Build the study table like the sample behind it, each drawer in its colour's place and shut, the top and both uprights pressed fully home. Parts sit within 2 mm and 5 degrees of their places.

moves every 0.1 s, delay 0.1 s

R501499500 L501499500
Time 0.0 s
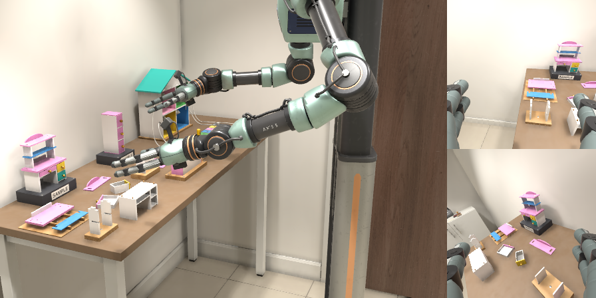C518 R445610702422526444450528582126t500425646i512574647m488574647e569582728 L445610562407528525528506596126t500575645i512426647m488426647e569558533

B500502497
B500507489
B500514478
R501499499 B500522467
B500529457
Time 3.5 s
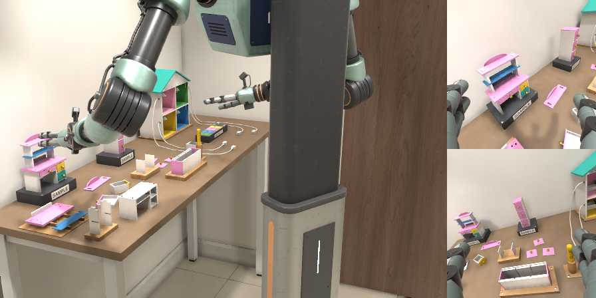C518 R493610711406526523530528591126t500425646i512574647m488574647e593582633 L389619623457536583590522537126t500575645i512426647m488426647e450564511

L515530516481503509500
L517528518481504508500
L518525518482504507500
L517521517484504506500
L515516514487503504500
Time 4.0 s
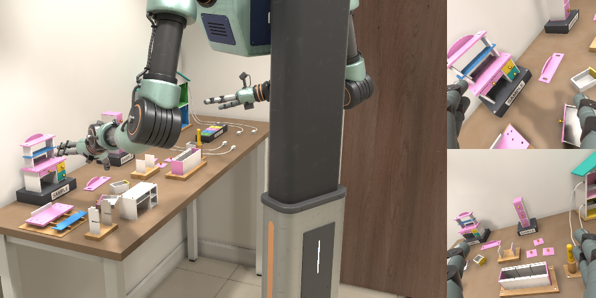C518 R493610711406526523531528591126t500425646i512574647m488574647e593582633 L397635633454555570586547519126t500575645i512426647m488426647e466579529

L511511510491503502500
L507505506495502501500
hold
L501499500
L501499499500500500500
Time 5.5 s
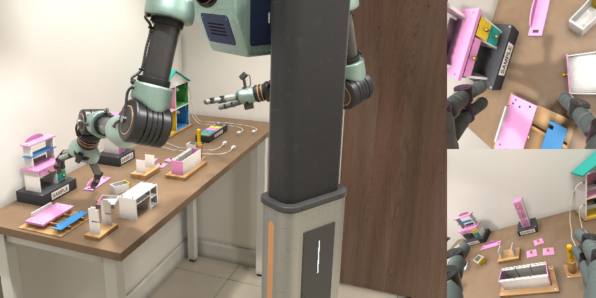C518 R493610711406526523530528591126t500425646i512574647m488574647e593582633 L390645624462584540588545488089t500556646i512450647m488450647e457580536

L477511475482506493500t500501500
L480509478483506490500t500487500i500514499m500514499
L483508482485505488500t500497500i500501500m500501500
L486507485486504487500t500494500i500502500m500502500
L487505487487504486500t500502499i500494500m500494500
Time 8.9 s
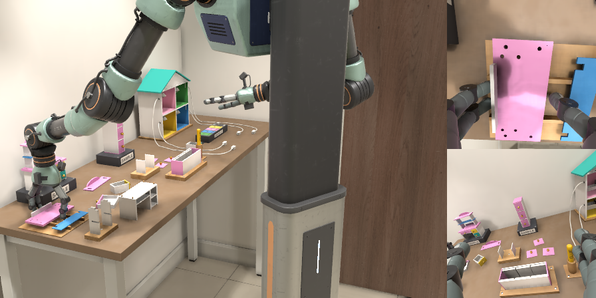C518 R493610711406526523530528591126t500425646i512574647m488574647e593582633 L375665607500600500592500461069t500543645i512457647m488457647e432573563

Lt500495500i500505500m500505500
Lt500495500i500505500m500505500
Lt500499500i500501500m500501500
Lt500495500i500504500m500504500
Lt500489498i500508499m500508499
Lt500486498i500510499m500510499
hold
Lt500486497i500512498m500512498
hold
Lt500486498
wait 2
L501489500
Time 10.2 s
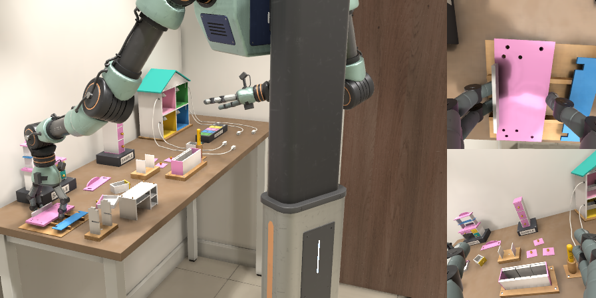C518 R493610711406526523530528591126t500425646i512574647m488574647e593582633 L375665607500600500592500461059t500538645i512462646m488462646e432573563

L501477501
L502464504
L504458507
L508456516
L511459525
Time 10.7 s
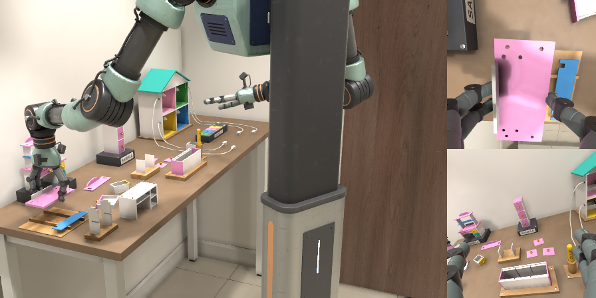C518 R493610711406526523530528591126t500425646i512574647m488574647e593582633 L376650610499600500592501461059t500538645i512462646m488462646e433573557

L515471536
L518482544
L519492547
L519496546499500500500
L518499541
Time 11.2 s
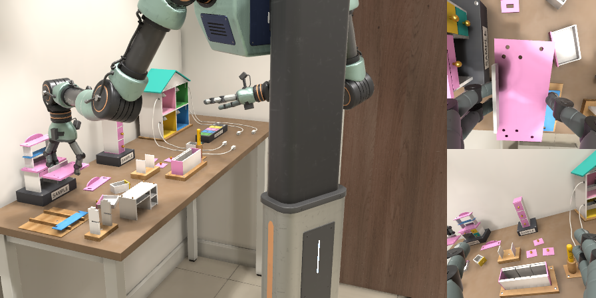C518 R493610711406526523531528591126t500425646i512574647m488574647e593582633 L384639630500600500592500461059t500538645i512462646m488462646e436575569

L515499533
L508499518
L503499506
L500499499
L501499498501500500500
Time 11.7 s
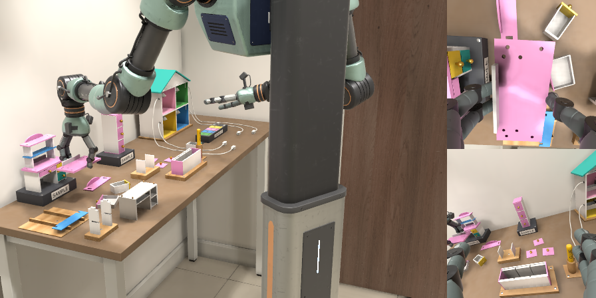C518 R493610711406526523530528591126t500425646i512574647m488574647e593582633 L389639642500600499592500461059t500538645i512462646m488462646e440574582

hold
hold
B499499500
B493495500
B481488500
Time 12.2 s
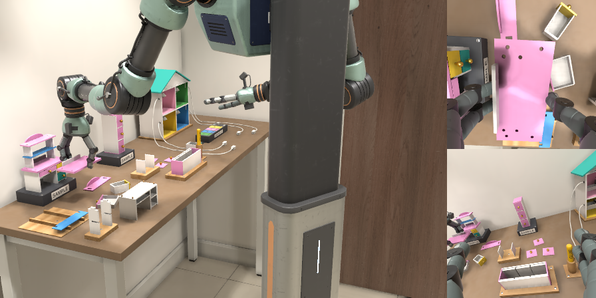C518 R493610711406526523530528591126t500425646i512574647m488574647e593582633 L389639642500600500592500461059t500538645i512462646m488462646e440574581

B467479500
B457473500
B451469500
B452470500
B457473500
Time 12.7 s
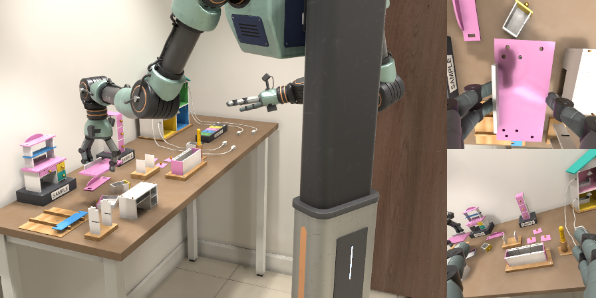C518 R516610701406526523530528591126t500425646i512574647m488574647e613582625 L411639632500600500592500461059t500538645i512462646m488462646e459574572

B468479500
B481488500
hold
L495502501
hold
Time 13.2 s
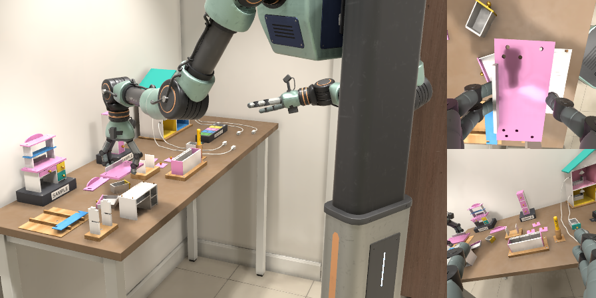C518 R528610697406526523530528591126t500425646i512574647m488574647e628582619 L424639627499600500592501461059t500538645i512462646m488462646e475574567

hold
hold
hold
hold
hold
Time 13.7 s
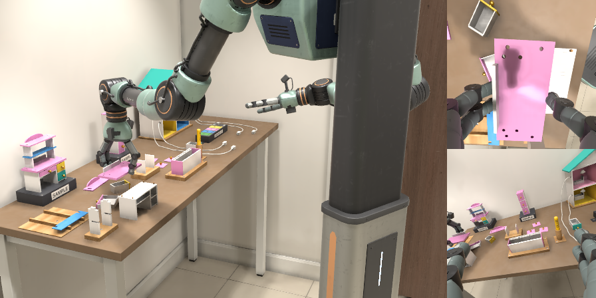C518 R528610697406526523530528591126t500425646i512574647m488574647e627582619 L423639627500600500592500461059t500538645i512462646m488462646e474574566

hold
hold
L500508499
L501515498
L501512498
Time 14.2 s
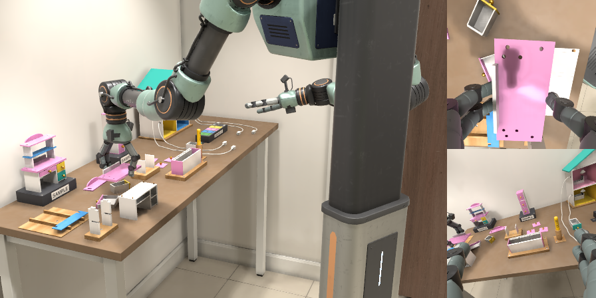C518 R527610697406526523530528591126t500425646i512574647m488574647e627582619 L423642627500600500592500461059t500538645i512462646m488462646e474574567

L501504499
hold
hold
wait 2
L501498498
hold
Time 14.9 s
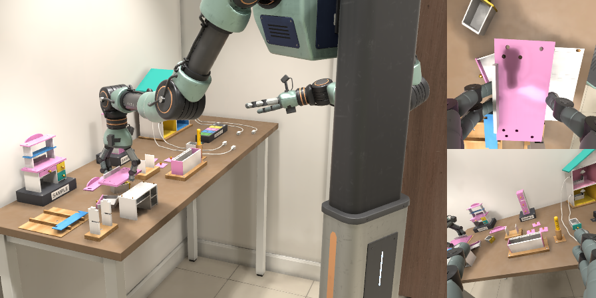C518 R527610697406526523530528591126t500425646i512574647m488574647e627582619 L423644627500600500592500461059t500538645i512462646m488462646e475574567

hold
L500499499
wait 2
L512501495500500499500
L523504490
L530507487
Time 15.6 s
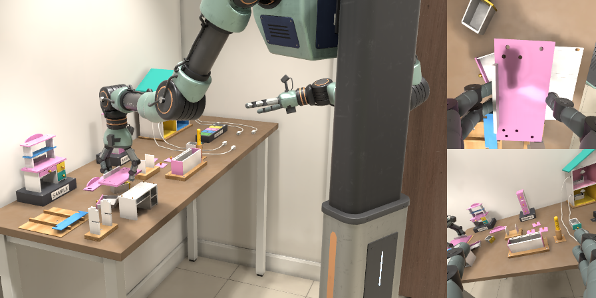C518 R527610697406526523530528591126t500425646i512574647m488574647e627582619 L424644626500600500592500461059t500538645i512462646m488462646e475575566

L527507488
L521507491
L514506495
L507506498
L502505499
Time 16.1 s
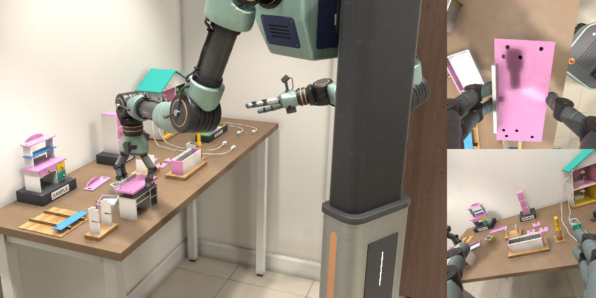C518 R528610697406526523530528591126t500425646i512574647m488574647e627582619 L436648621501600500592499461059t500538645i512462646m488462646e484580559

L500505499
L500503499
hold
hold
hold
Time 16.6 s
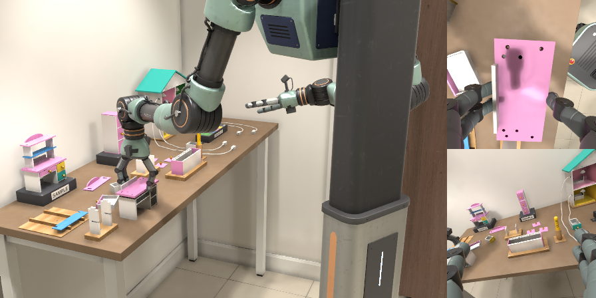C518 R527610697406526523530528591126t500425646i512574647m488574647e627582619 L436650621501600500592499461059t500538645i512462646m488462646e485580559

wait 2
Lt500493499i500505500m500505500
Lt500499500i500500501m500501500
Lt500502500i500499500m500499500
Lt500503500i500498500m500497500
Lt500504500i500496500m500496500
Lt500506500i500494500m500494500
hold
Lt500503500i500497500m500497500
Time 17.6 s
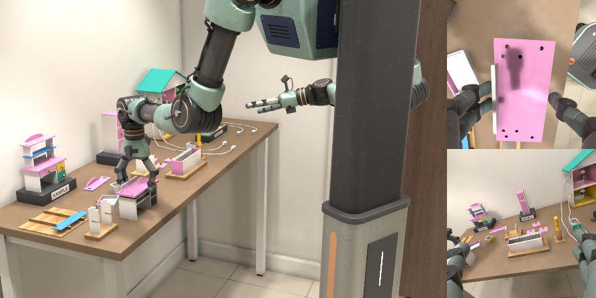C518 R527610697406526523530528591126t500425646i512574647m488574647e627582619 L436650621501600500592499461069t500543645i512458647m488458647e485580559

hold
hold
L500496499
L500489499
L500483499
L501481499
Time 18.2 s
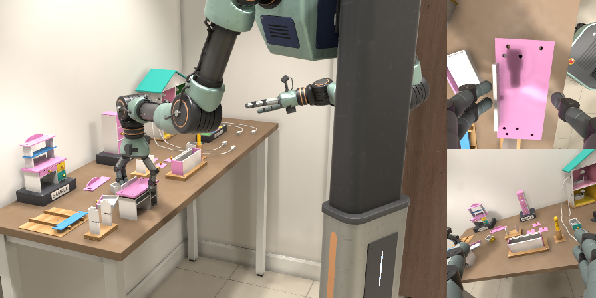C518 R527610697406526523530528591126t500425646i512574647m488574647e627582619 L436649621501600500592499461074t500546645i512455647m488455647e484580559

L501485499500494500500
L501492499500484500500
L500498500500470500500
L500500500500456500500
L501499500500448500500
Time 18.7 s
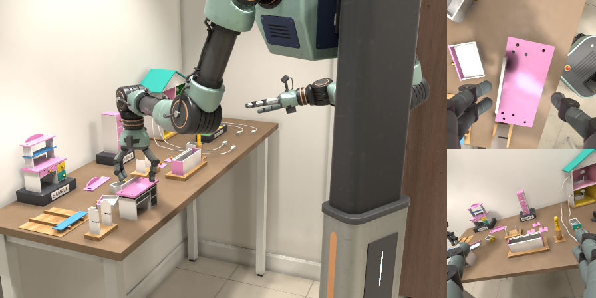C518 R527610697406526523530528591126t500425646i512574647m488574647e627582619 L436643621501600500598499482074t500546645i512455647m488455647e484580558

L501499499500445500500
L501499499500445500500
L500499499499445500500
L501499499499451500500
L501499499500462500500
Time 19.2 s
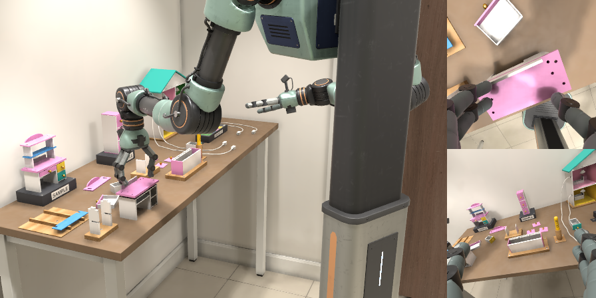C518 R527610697406526523530528591126t500425646i512574647m488574647e627582619 L436643621501600500571500571074t500546645i512455647m488455647e484580558

L501499499500475500500
hold
hold
L501500499500500500500
hold
L500499499
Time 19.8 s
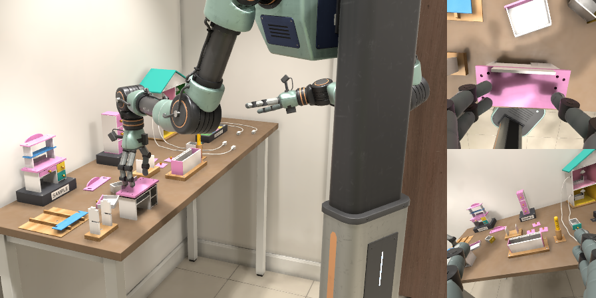C518 R527610697406526523530528591126t500425646i512574647m488574647e627582619 L436643621501600500539500592074t500546645i512455647m488455647e484580558

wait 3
L500499499
hold
hold
L502507499501500501500
L504514499
L504516499
L502513500
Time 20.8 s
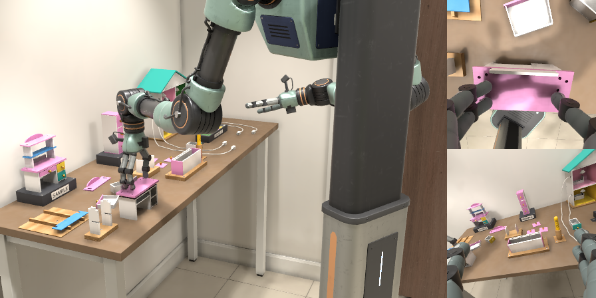C518 R527610697406526523530528591126t500425646i512574647m488574647e627582619 L437646621500600500539500592074t500546645i512455647m488455647e485580558

L501513499
L501516499i500501500
L500516498
Lm500502501
Li500502501
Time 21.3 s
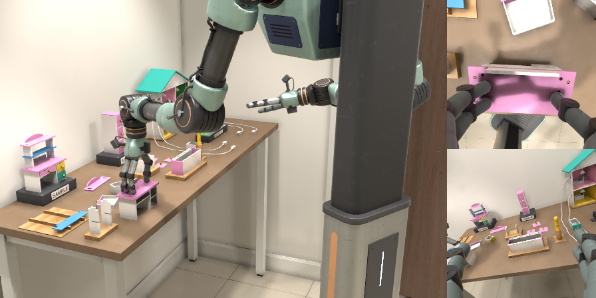C518 R528610696406526523530528591126t500425646i512574647m488574647e627582619 L437649621499600500539500592075t500545645i512454646m488454646e485580559

hold
L500511498t500496501i500506501m500506501
L500501498t500488501i500513501m500513501
L500491496501500500500
L497486489504500505500t500488500i500512500m500512500
L494484480506500511500t500488500i500512500m500512500
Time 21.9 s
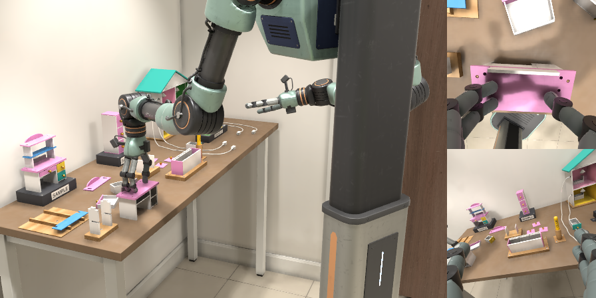C518 R527610697406526523531528591126t500425646i512574647m488574647e627582619 L437647621499600500539500592054t500536646i512464647m488464647e485581558

L494488471508500514500t500487500i500512500m500512500
L493490469509500516500t500489500i500512500m500512500
L492493468509500517500i500505500m500505500
L490494469509500517500i500505500m500505500
L488495466509500518500t500486495i500510497m500510497
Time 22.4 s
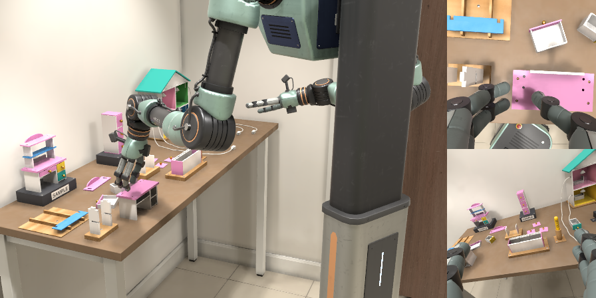C518 R528610696406526523530528591126t500425646i512574647m488574647e628582619 L432642607473595515540497592026t500521646i512478647m488478647e492583535

L487496464508499518500t500499500i500503500m500503500
L487497459506499518500
L485498456505499519500
L485500457505499518500
L486501460504499517500m500499500
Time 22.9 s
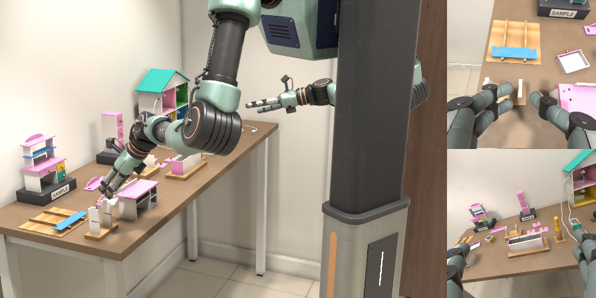C518 R527610697406526523530528591126t500425646i512574647m488574647e627582619 L423640587444579526539498592020t500519646i512482647m488482646e494575507

L489500472504499514500t500501500
L494500483503500510500
L498500493
L500500497500500502500
hold
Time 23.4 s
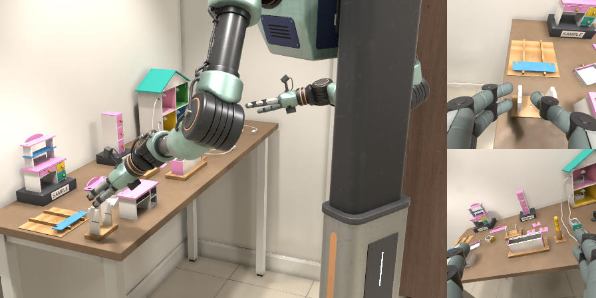C518 R527610697406526523530528591126t500425646i512574647m488574647e627582619 L419641576431566530540500592022t500520646i512481647m488481646e495568497

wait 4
L501500500
hold
hold
hold
L498508501
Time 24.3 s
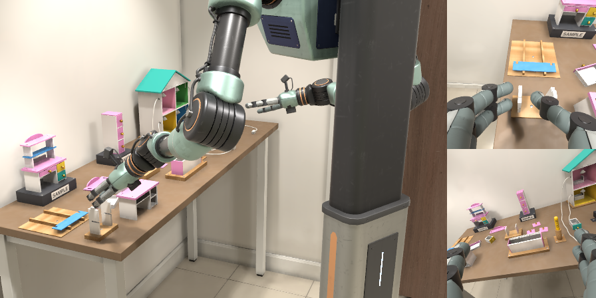C518 R527610697406526523530528591126t500425646i512574647m488574647e627582619 L419641576431566529539500592022t500520646i512481647m488481646e496568497

L495517502
L494522502
L494521502
L495517502
L497512502
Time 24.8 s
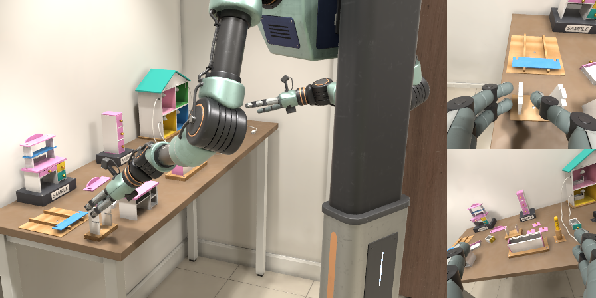C518 R527610697406526523530528591126t500425646i512574647m488574647e627582619 L416649578431566529539500592022t500520646i512481647m488481646e497573503

hold
hold
L501499499
hold
Lt500495500i500504500m500504500
Lt500494500i500505500m500505500
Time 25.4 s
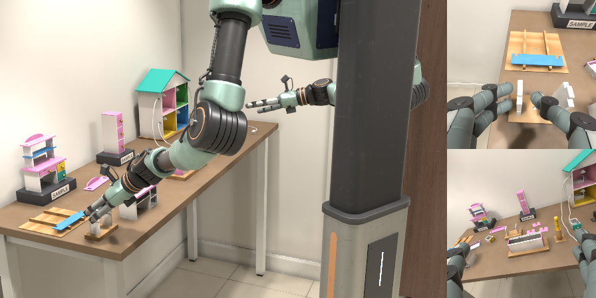C518 R527610697406526523530528591126t500425646i512574647m488574647e627582619 L415653578431566529539500592022t500520646i512481647m488481646e497574506

Lt500494500i500505500
Lt500494500i500505500m500505500
Lt500494500i500505500m500505500
Lt500494500i500505500m500505500
Lt500494500i500506500m500505500
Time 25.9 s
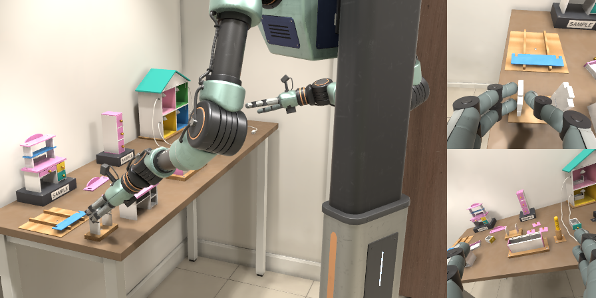C518 R527610697406526523530528591126t500425646i512574647m488574647e627582619 L415653578431566529539500592006t500511646i512488647m488488647e497574506

Lt500498499i500501499m500501499
Lt500488494i500509496m500509496
Lt500477486i500518491m500518491
Lt500470480i500524487m500524488
Lm500523488
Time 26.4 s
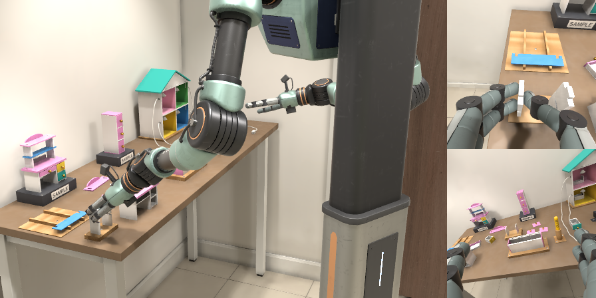C518 R527610697406526523530528591126t500425646i512574647m488574647e627582619 L415653578431566529539500592001t500508645i512490647m488490646e497574506

Lt500472482m500523488
hold
hold
L500489499
L500477499
L501466499
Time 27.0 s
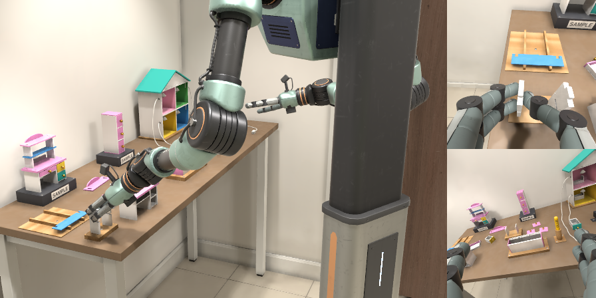C518 R527610697406526523530528591126t500425646i512574647m488574647e627582619 L415651578431566529539500592000t500507645i512491646m488490646e497574505

L501459501500499500500
L504457510500498500500
L508460521
L514475534501499500500
L519489543501499500500
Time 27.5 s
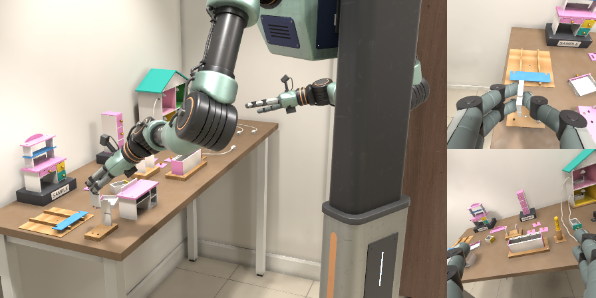C518 R527610697406526523530528591126t500425646i512574647m488574647e627582619 L417630584431566528538500593000t500507645i512491646m488490646e495571501

L522497547500498500500
L522499546
L521501542500499500500
L518504535
L512511522
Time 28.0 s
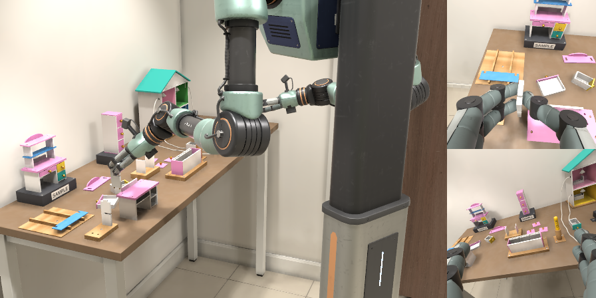C518 R527610697406526523531528591126t500425646i512574647m488574647e627582619 L427629605430566527535500594000t500507645i512491646m488490646e511582523

L505516509501500500500
L501512500
hold
Li500524487m500524487
hold
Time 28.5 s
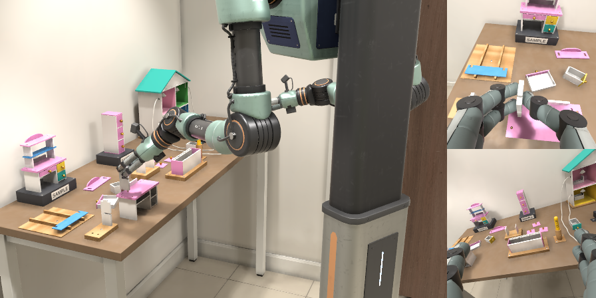C518 R527610697406526523530528591126t500425646i512574647m488574647e627582619 L430635611430566527535499594000t500507645i512491646m488490646e516583530

hold
L501500500498499501500
L501501500497497502500
L501502500
L501503499
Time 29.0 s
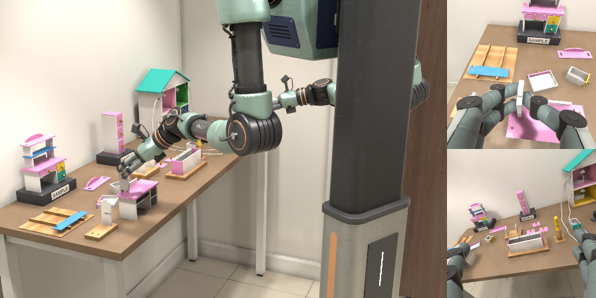C518 R527610697406526523530528591126t500425646i512574647m488574647e627582619 L430635611428566523533502594000t500507645i512491646m488490646e517584532

L500504499
L500504499
hold
hold
hold
L500505499
